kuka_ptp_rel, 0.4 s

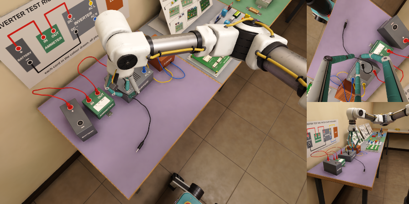R joints 64 35 -67 105 71 -102 61, 572 -136 187, 0 0 -100, 100 3 0, 25, tips 0 -19 199, 17 10 199, -16 9 200. Torso joints 464. Base. Camera 267 91 819, 28 -37 -88, -76 -65 3

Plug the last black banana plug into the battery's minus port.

PTP_REL {A1 0.52, A2 0.48, A3 -5.71, A4 5.72, A5 -0.27, A6 3.35, A7 -31.69}
GRIP(25.8)
